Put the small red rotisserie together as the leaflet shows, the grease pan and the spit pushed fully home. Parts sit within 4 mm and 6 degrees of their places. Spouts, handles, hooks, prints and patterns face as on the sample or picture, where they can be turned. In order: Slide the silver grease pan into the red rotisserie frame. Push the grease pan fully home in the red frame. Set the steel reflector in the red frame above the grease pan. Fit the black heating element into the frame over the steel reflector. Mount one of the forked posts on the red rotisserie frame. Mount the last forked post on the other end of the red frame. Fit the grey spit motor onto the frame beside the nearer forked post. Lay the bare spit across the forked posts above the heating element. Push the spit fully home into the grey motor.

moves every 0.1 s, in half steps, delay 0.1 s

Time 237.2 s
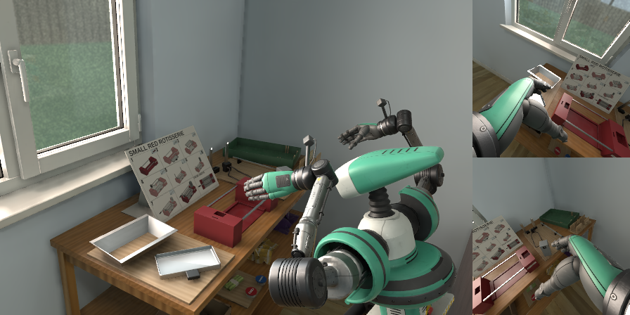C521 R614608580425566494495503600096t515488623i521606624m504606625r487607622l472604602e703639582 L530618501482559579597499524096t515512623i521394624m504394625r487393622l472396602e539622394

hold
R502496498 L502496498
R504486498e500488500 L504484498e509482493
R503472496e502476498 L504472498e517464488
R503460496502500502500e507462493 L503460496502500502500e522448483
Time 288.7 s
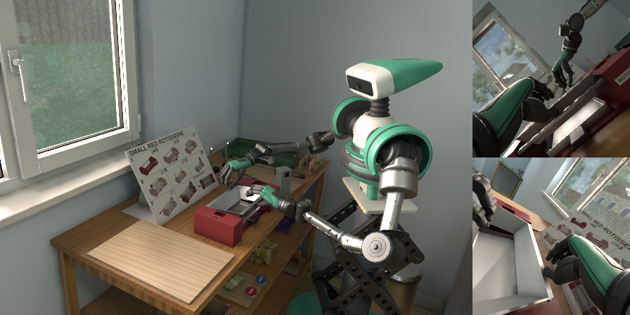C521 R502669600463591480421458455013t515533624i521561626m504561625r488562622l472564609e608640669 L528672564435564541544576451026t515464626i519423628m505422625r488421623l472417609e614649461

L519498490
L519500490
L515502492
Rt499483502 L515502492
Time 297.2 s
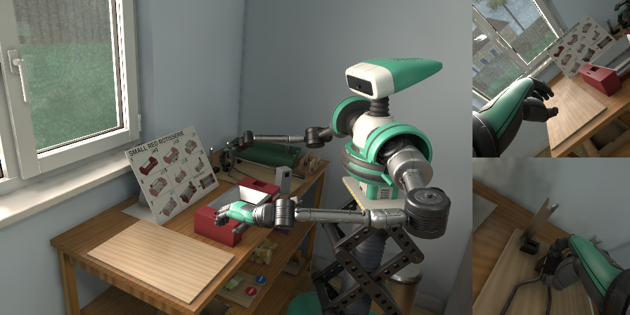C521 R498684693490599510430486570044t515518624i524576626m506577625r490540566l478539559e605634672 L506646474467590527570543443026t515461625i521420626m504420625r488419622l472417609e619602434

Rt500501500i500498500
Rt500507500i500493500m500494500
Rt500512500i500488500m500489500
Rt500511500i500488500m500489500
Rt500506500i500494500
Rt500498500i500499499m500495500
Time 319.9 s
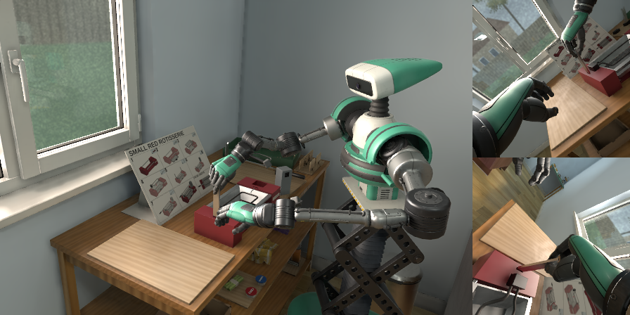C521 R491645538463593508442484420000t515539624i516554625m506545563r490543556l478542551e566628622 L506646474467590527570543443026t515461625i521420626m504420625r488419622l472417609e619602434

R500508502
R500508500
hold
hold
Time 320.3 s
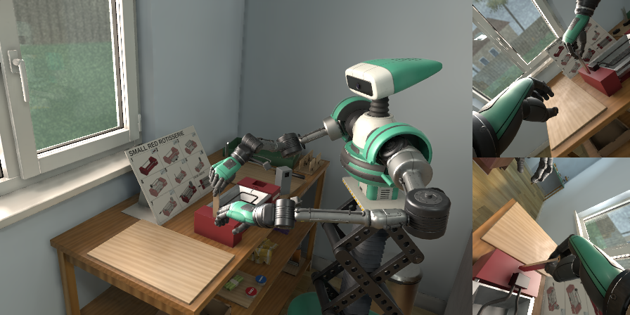C521 R491648538463593508442484420000t515539624i516554625m506545563r490543556l478542551e566629622 L506646474467590527570543443026t515461625i521420626m504420625r488419622l472417609e619602434

hold
R502514500
R502530500
R502540502
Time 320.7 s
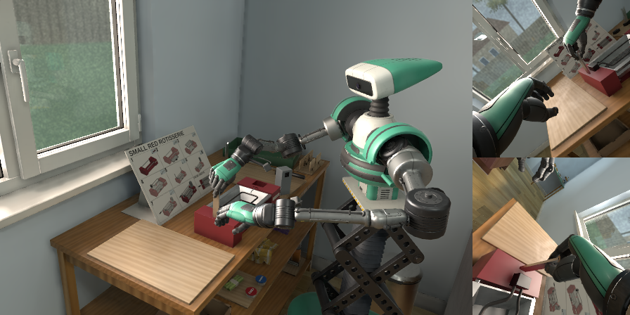C521 R491651538463593508442484420000t515539624i516554625m506545563r490543556l478542551e567630622 L506646474467590527570543443026t515461625i521420626m504420625r488419622l472417609e619602434

R500536500
R500522500i505476488
R502508500
hold
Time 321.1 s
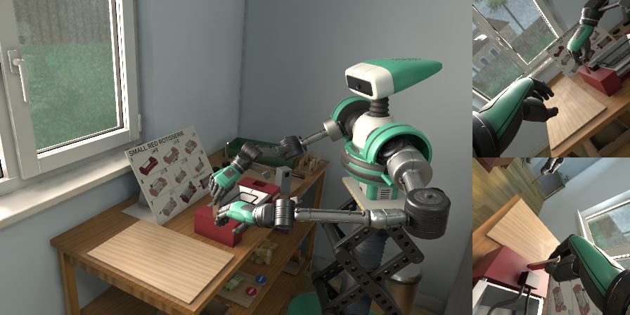C521 R491656538463593508442484420000t515539624i516554625m506545563r490543556l478542551e568632622 L506646474467590527570543443026t515461625i521420626m504420625r488419622l472417609e619602434

hold
Rt505521491i504481492
Rt501507498i501493498
Rt500499500i500501500
Rt500499500
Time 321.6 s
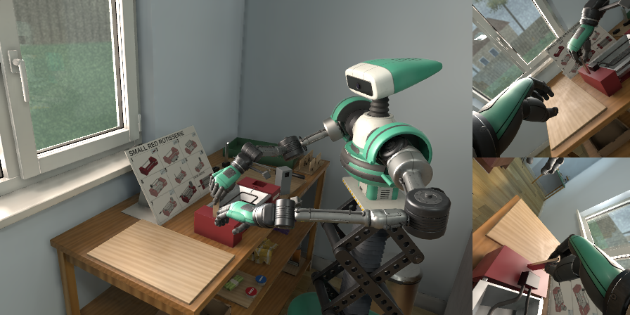C521 R491656538463593508442484420000t515538624i516555625m506545563r490543556l478542551e568632622 L506646474467590527570543443026t515461625i521420626m504420625r488419622l472417609e619602434

Rt500499500i500502500
Rt501498500i500502500
Rt500494500i499506500m500500502r500499501l500499501
Rt500492500i499508500m500500504r500499502l500500503
Rt500494500i499506500m500499504r500498506l500499504
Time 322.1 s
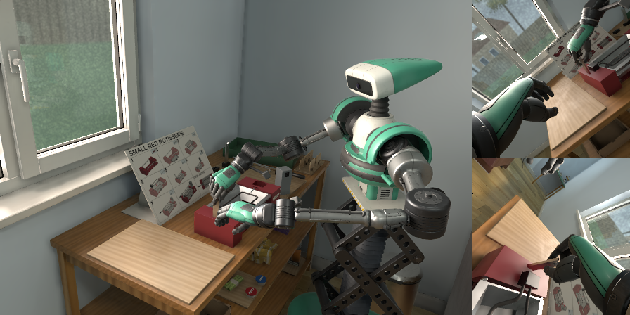C521 R491656538463593508442484420004t515533624i516560625m506545564r490543556l478541552e568632622 L506646474467590527570543443026t515461625i521420626m504420625r488419622l472417609e619602434

Rm500497505r500499504l501497504
R500494500m500498505r500497504l501498505
R500472500m500500503r500498504
R500444500m500500502
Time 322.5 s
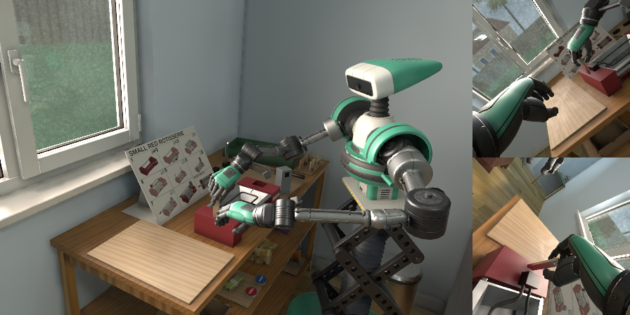C521 R491655538463593508442484420009t515529624i515565625m506542571r490540562l479539557e568632622 L506646474467590527570543443026t515461625i521420626m504420625r488419622l472417609e619602434

R500418500m500500502l500500502
R500410500m500500502r500501501
R500440500r500501501
R500478500m500501501r500501501
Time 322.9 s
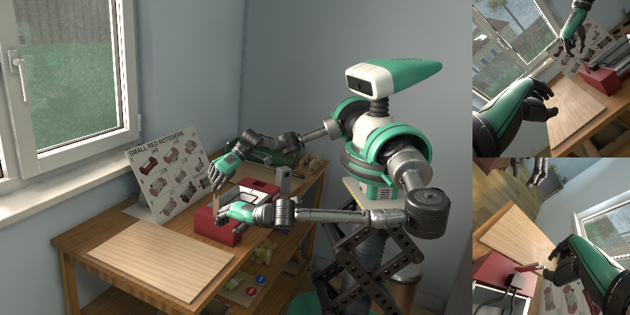C521 R491641538463592508442484420010t515529624i515565625m507542572r490539565l478539560e565627621 L506646474467590527570543443026t515461625i521420626m504420625r488419622l472417609e619602434

Rm500501501
Rm500501501
B500500499
B497498490
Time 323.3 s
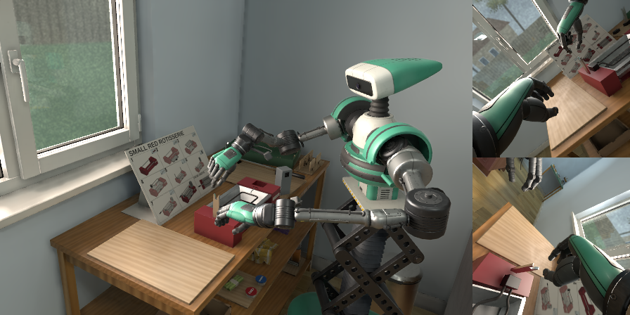C521 R491638538463593508442484420010t515529624i515565625m507543574r490540566l478539560e564625621 L506646474467590527570543443026t515461625i521420626m504420625r488419622l472417609e619602434

B492494473
B486489455
B482487443
B480486439
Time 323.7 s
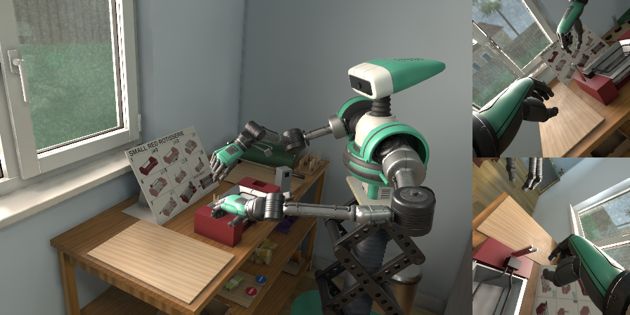C521 R493638554464593512435484426010t515529624i515565625m507543574r490540566l478539560e572625628 L502646489470590530565543437026t515461625i521420626m504420625r488419622l472417609e613602438

B482487442
B486489454
B491494472
hold
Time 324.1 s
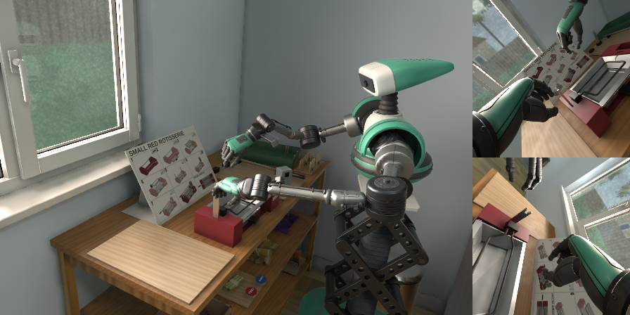C521 R502638584466593517424483437010t515529624i515565625m507543574r490540566l478539560e594625645 L501645518475591534554542427026t515461625i521420626m504420625r488419622l472417609e600602451

hold
hold
hold
R502498504
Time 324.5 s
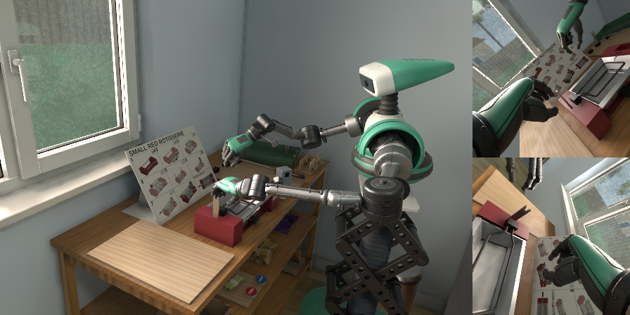C521 R501638583466593517424484437010t515529624i515565625m507543574r490540566l478539560e594625645 L500646517475590535554543427026t515461625i521420626m504420625r488419622l472417609e600602451

hold
hold
hold
R497494541498512498500t500497500i500502500
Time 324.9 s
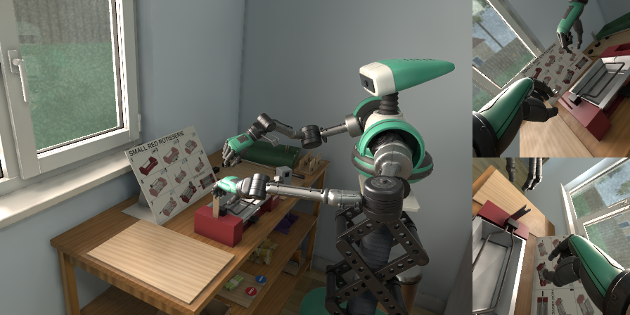C521 R502638583466593517424484437010t515529624i515565625m507543574r490540566l478539560e594625645 L501645518475590534554543427026t515461625i521420626m504420625r488419622l472417609e600602451

R494486585494524497500t500495500i500505500
R495488607492528497500i500504500
R495494605492528499500
R495498605492528499500
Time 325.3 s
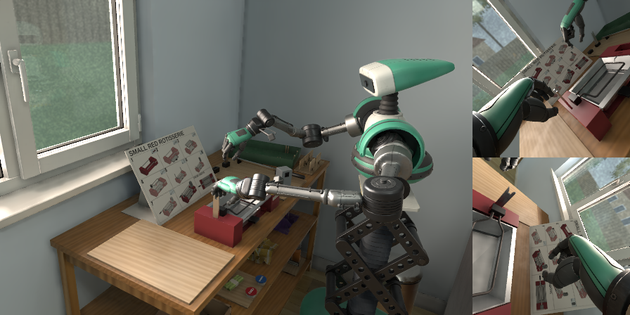C521 R501636603471594518413482453017t515524624i515569625m507544574r490540566l478539560e598626654 L501645518475590535554543427026t515461625i521420626m504420625r488419622l472417609e600602451

R493500604492528497500
R493502604492528497500
R495502603494528499500
R495504605494528501500
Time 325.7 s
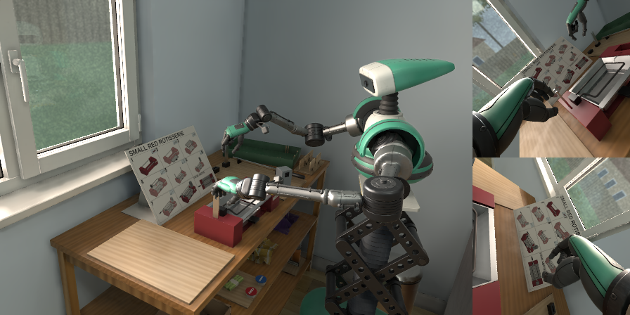C521 R500636625476595517406481473017t515524624i515569625m507544574r490540566l478539560e603627662 L501646518475590535554543427026t515461625i521420626m504420625r488419622l472417609e600602451

R495504605492528501500
R495506603492528501500e522494532
R494506601492528501500
R495508603492530501500
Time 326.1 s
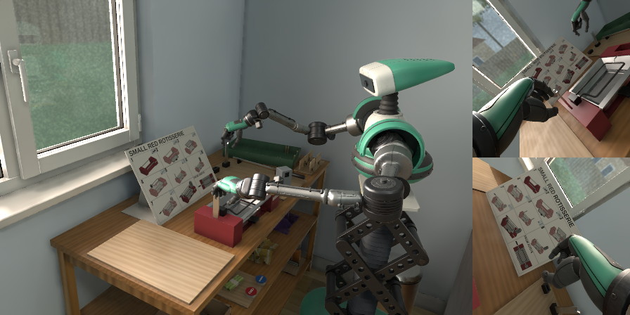C521 R499637645478596516402479492017t515524624i515569625m507544574r490540566l478539560e606627667 L501645518475590535554543427026t515461625i521420626m504420625r488419622l472417609e600602451

R495510603494528503500
R495510603494528503500
R495510605492528503500
R495510603492528503500
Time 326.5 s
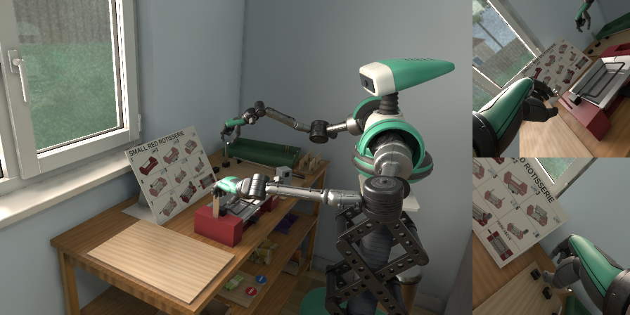C521 R498640667480597515403478513017t515524624i515569625m507544574r490540566l478539560e610626671 L501646518475590535554543427026t515461625i521420626m504420625r488419622l472417609e600602451

R497512603495528505500
R496516601495528505500
R496520601495528505500
R494522599495528507500
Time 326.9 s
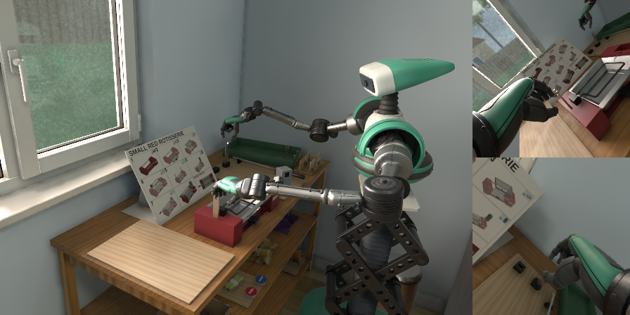C521 R497643689481597513409477534017t515524624i515569625m507544574r490540566l478539560e611625673 L501646518475590535554543427026t515461625i521420626m504420625r488419622l472417609e600602451

R495526593495528507500
R497534575497524504500
R498536553499518504500
R499524526
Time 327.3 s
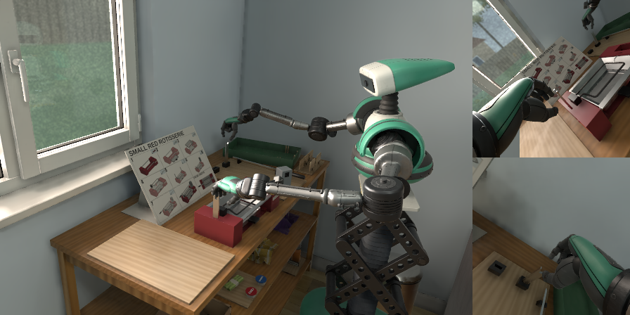C521 R496650708479597513418475552017t515524624i515569625m507544574r490540566l478539560e609623672 L501646518475590534554543427026t515461625i521420626m504420625r488419622l472417609e600602451

R499508508500504502500
hold
hold
R502522498
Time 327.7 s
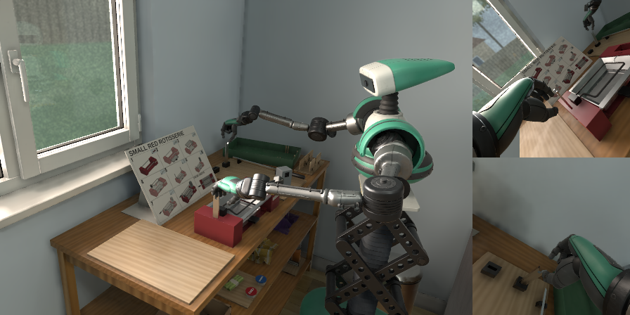C521 R496651709479597514419475553017t515524624i515569625m507544574r490540566l478539560e609623672 L501646518475590535554543427026t515461625i521420626m504420625r488419622l472417609e600602451

R502546500500498498500
R500552500
R498542498
R500538498
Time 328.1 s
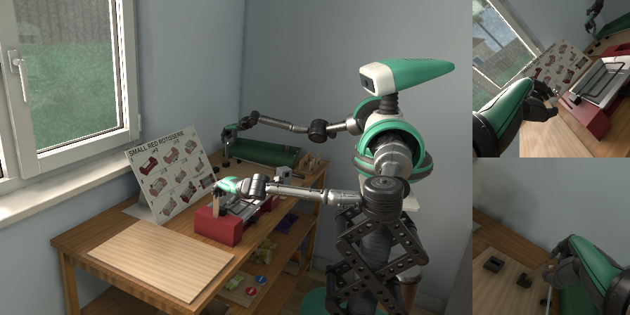C521 R496661709480597513419476553017t515524624i515569625m507544574r490540566l478539560e609626670 L501646518475590534554543427026t515461625i521420626m504420625r488419622l472417609e600602451

R502532500
R502518500
R502512500m499500502
hold
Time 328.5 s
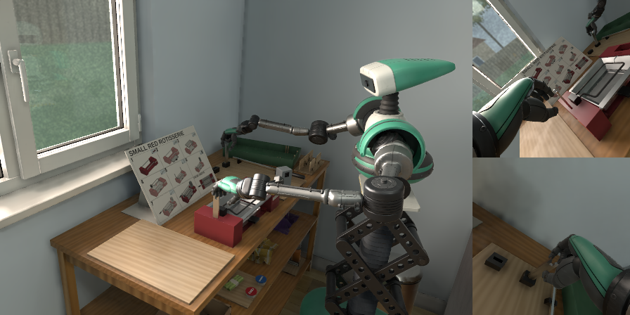C521 R496664709479597514419475553017t515524624i515569625m507544572r490540566l478539560e609627669 L501645518475590535554543427026t515461625i521420626m504420625r488419622l472417609e600602451

hold
Rt500502500i500498500m500500503
R500510500498500500500t500504500i500496500
hold
Rt500504500i500496500
Rt500503500i500496500
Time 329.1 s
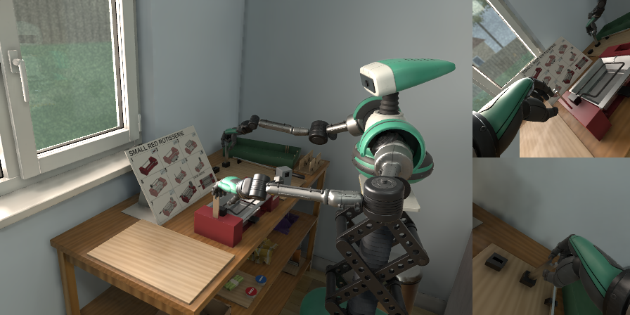C521 R496664709479597513419475553012t515528624i516566625m506544572r490540566l478539560e609627669 L501646518475590535554543427026t515461625i521420626m504420625r488419622l472417609e600602451

Rt500503500i500496500
Rt500503500i500495500
Rt500503500i500495500
Rt500503500i500495500
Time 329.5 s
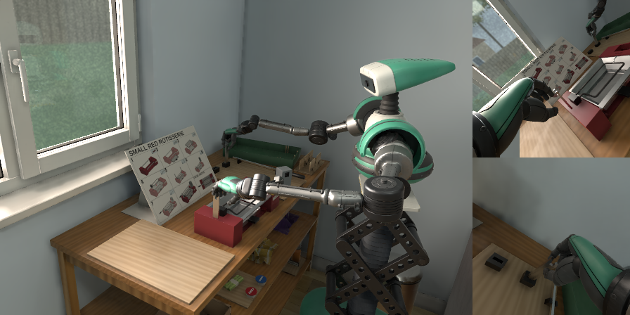C521 R496664709479597513419475553007t515531624i516561625m506544572r490540566l478539560e609627669 L501645518475590535554543427026t515461625i521420626m504420625r488419622l472417609e600602451

Rt500503500i501495500
Rt500499500i501495500
Ri501495500m500500502
Rt500503499i500497499
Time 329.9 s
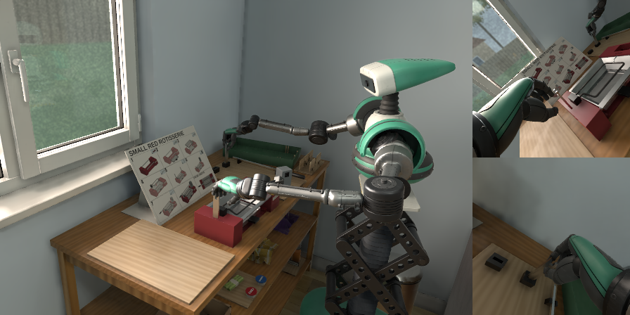C521 R496664709479597513419475553002t515532624i517554626m506544572r490540566l478539560e609627669 L501645518475590535554543427026t515461625i521420626m504420625r488419622l472417609e600602451

Rt501514496i502489495m500500501r500500498l501500498
Rt502524492i504480490m500500498r500500497l501500497
Rt503529488i505475486m500500497r500500497
R500506500m500500497r500500497l501500497
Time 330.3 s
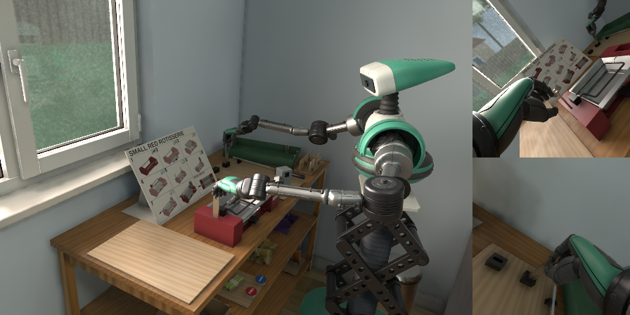C521 R496664709479597513419475553000t515535624i517551624m506544570r490540563l479539558e609627669 L501645518475590535554543427026t515461625i521420626m504420625r488419622l472417609e600602451

R500494502i505475486m500500497r500500497
R500476502m500500497r500500497l500500498e501490512
R498456500m500500497r500500497l500500498
R500440500
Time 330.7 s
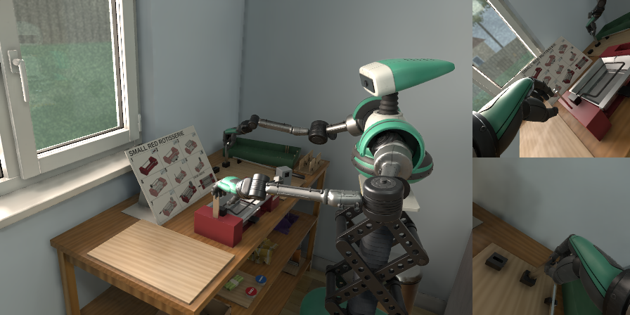C521 R496663709479597513419476553000t515536624i517551624m506544567r491540560l479539555e609626670 L501646518475590534554543427026t515461625i521420626m504420625r488419622l472417609e600602451

R500430498m500500497r500501498l500501498
R500432500
R500454500
Rt507527488m500501499r499501499l500501499
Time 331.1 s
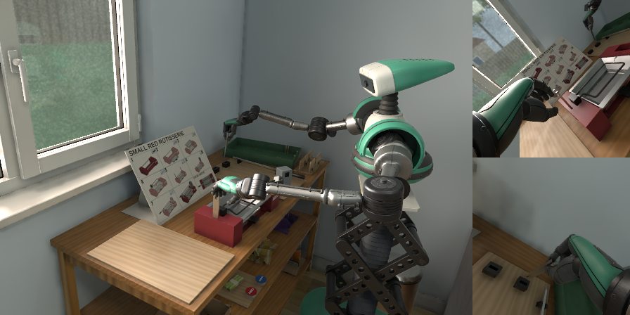C521 R496648709479597513419475553000t513536623i517550624m506544563r491541558l479540553e608622672 L501645518475590535554543427026t515461625i521420626m504420625r488419622l472417609e600602451

hold
hold
Ri505476487r500501499l500501499
R503496494500498500500
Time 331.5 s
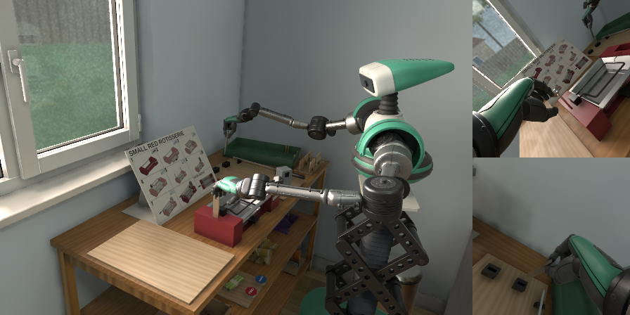C521 R496648709479597513419475553000t513536623i517550624m506545562r490542557l478541552e608622672 L501646518475590534554543427026t515461625i521420626m504420625r488419622l472417609e600602451

R515484460500484498500
R527472424500470498500
R534472403500464498500t508527488r500501500
R536478399498464496500
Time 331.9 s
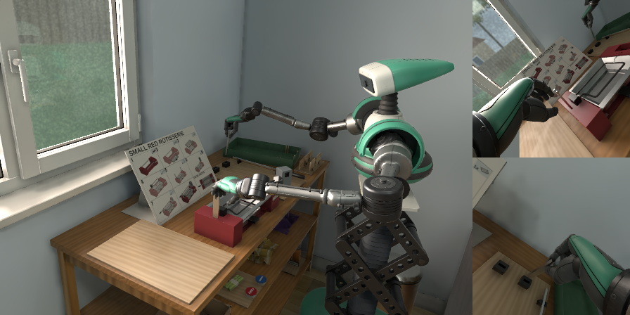C521 R500644698478597510412476541000t513536623i517550624m506545562r490542556l478542551e615626676 L501646518475590535554543427026t515461625i521420626m504420625r488419622l472417609e600602451

R536482397498464496500
R536482397498462496500e526508515
R536484397498462496500e522504511
R536486399500462496500
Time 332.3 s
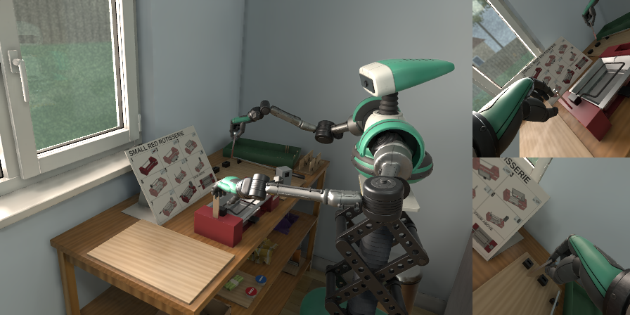C521 R506641679478597505405478520000t513536624i517550624m506545562r490543556l478542551e620628678 L501646518475590535554543427026t515461625i521420626m504420625r488419622l472417609e600602451

R536488397500462496500
R536488397499462494500t509528487i505477487
R536488397500462496500
R535488395500462496500
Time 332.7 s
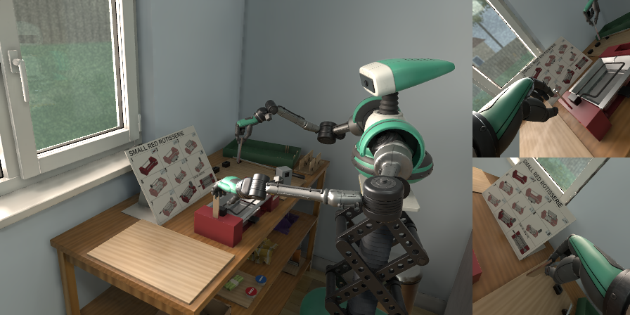C521 R514638655481598499402481490000t514536624i517550624m506545562r490543556l478542551e622630678 L501646518475590535554543427026t515461625i521420626m504420625r488419622l472417609e600602451

R535492395498462496500
R533492395500464496500
R534494397500464498500
R534496397500462498500
